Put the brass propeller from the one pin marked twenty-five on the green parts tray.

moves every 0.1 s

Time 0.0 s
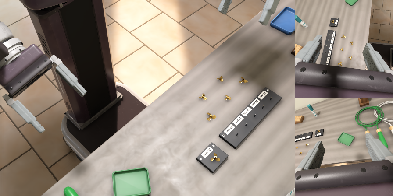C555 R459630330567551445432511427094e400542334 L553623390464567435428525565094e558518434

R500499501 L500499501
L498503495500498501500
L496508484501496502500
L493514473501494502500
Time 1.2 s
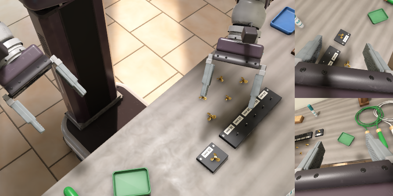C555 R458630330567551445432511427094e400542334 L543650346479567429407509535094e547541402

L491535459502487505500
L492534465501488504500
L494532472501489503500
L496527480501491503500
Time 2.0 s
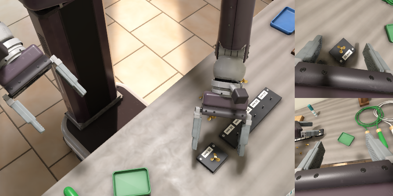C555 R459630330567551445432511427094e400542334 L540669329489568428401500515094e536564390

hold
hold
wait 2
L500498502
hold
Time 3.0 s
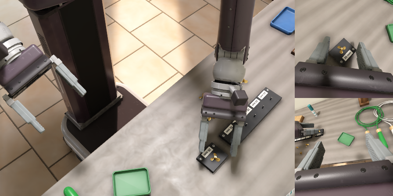C555 R458630330567551445432511427094e400542334 L540671328489568428401500515054e536565390

L501513496500500500479
L500510497
L500507499
L500503500
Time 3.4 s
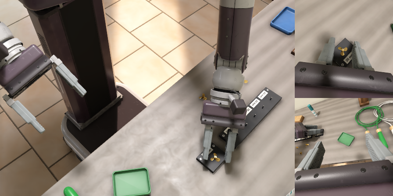C555 R459630330567551446432511427094e400542334 L540675326489568428401500515040e536571390

hold
hold
L500499502500500500488
hold
hold
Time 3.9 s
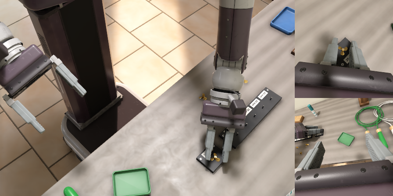C555 R459630330567551445432511427094e400542334 L540676327489568428401500515028e536571390

hold
L500499501499500500472
hold
hold
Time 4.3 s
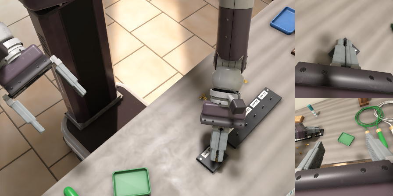C555 R458630330567551445432511427094e400542334 L540675327489568427401500515005e536571390

hold
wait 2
L501497501
L501494501
L501490501
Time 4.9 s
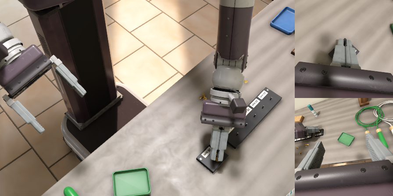C555 R458630330567551446432511427094e400542334 L540674327489568427401500515005e536570390

L499486501
L491483498500502499500
L479483495500505500500
L466487491500508500500
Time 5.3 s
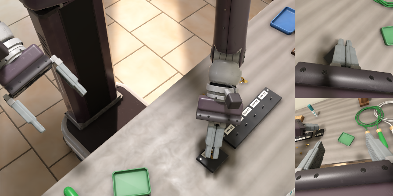C555 R459630330567551445432511427094e400542334 L534668325486568428402500519005e534564389

L456491488500509500500
L450494486499510500500
L447497486499511501500
L445500486499511501500
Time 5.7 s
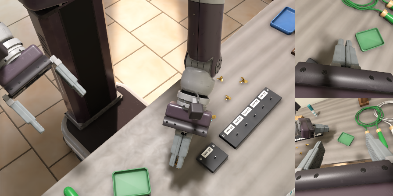C555 R458630330567551445432511427094e400542334 L512666318475568431406500534005e522563385

L446502486500511501500
L452504488500509500500
L459507490499508500500
L471510494499507500500
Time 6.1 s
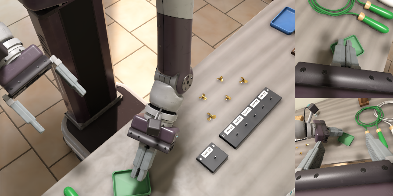C555 R458630330567551445432511427094e400542334 L493669312467568434411501546005e510567382

L481511497499505501500
L491506499
L498502501500501500500
hold
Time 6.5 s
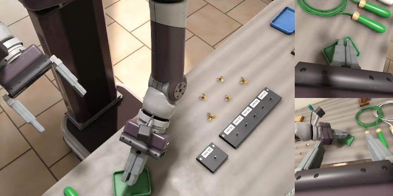C555 R459630330567551445432511427094e400542334 L489672311464567435413500549005e508572382

hold
L500504501
L500509501
L500510501
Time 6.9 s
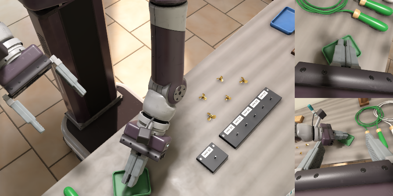C555 R458630330567551445432511427094e400542334 L489674311464567436413500549005e508574382

L501508501
L501505501
L500503502
hold
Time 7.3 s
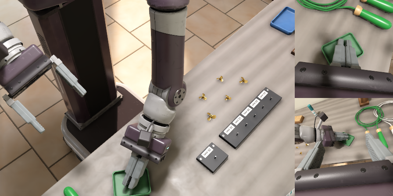C555 R459630330567551445432511427094e400542334 L490677311464567435413500549005e508577382

hold
L500499501500500500511
hold
hold
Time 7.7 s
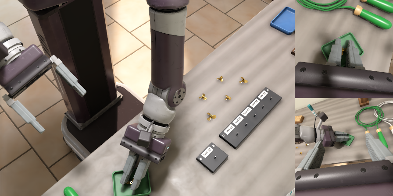C555 R458630330567551445432511427094e400542334 L490677311464567436413500549016e508577382

hold
L500498501500500500508
L500493501
L500486502499500500532
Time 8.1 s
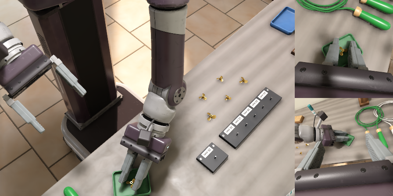C555 R459630330567551445432511427094e400542334 L490675311464567435413501549038e508576382

L501476504
L503466506500500500540
L506459511
L509458516
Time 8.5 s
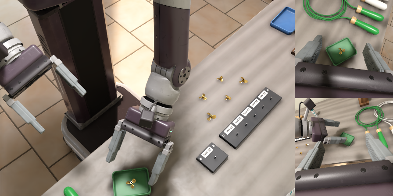C555 R458630330567551446432511427094e400542334 L492660315464567435413501549093e509562382

L508465516
L506476513
L504487508
hold
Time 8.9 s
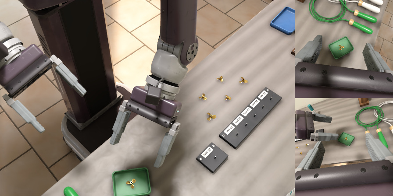C555 R458630330567551446432511427094e400542334 L494652319464567435413501549093e511550384

hold
Re500500501 Le500499496
L500499502
hold
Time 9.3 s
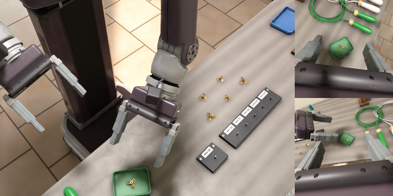C555 R459630330567550445432511427094e400542334 L494652319464567435413501549093e512549384

hold
hold
hold
hold
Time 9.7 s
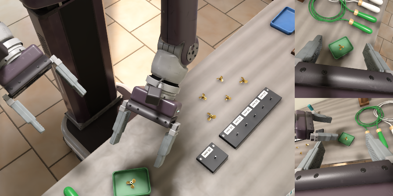C555 R458630330567551446432511427094e400542334 L494652319464567435413501549093e512549384

hold
hold
hold
hold
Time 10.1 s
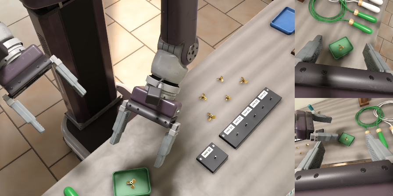C555 R458630330567551445432511427094e400542334 L494652319464567435413501549093e512549384

done
